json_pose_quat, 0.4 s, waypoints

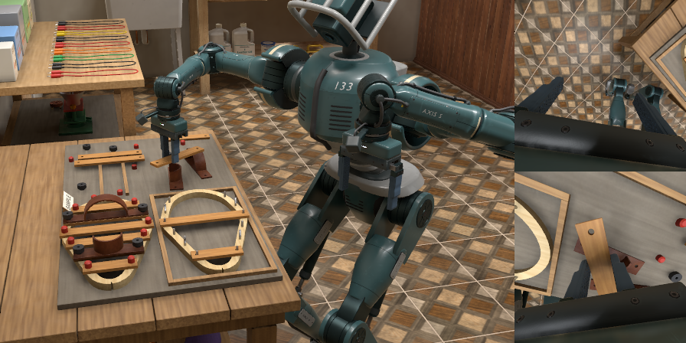R 309 -414 102, 0 -1 -100, 4 -100 1, 33. L 380 342 274, 0 0 -100, 0 -100 0, 110. Base. Camera 1371 1055 855, -63 -66 -41, -72 69 0
{"right": {"position": [0.309, -0.414, 0.102], "rotation": [0.007, 1.000, 0.022, 0.000], "gripper": 0.033}, "left": {"position": [0.380, 0.342, 0.274], "rotation": [0.001, 1.000, 0.000, 0.002], "gripper": 0.110}, "base": [0.000, 0.000, 0.000]}

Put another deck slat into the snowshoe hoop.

{"right": {"position": [0.353, -0.303, 0.095], "rotation": [0.002, 0.981, -0.196, 0.001], "gripper": 0.000}}
